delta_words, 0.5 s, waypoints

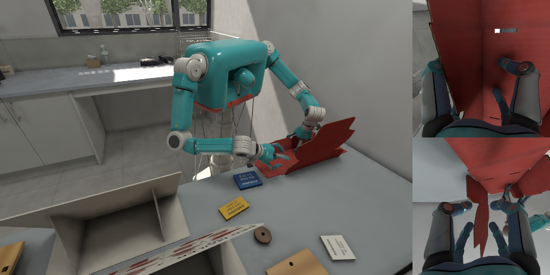R 323 532 617, 87 45 21, 22 -72 65, 47, tips 0 -30 123, 30 0 123, 0 30 123, -30 0 123. L 495 610 817, -5 98 19, 91 12 -40, 87, tips 0 45 123, 58 0 123, 0 -55 124, -40 0 122. Base. Camera 630, 0 57 82, 100 0 0

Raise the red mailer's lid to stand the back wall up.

R left 20 down 12 away 5 tipaway 2 cw 9 tipleft 21 open 15t500493500i508500500m500508500r493500500 L right 2 down 11 away 2 tipaway 2 tipleft 1 open 26t500525499i497500500m500499500r459500495 B500500500
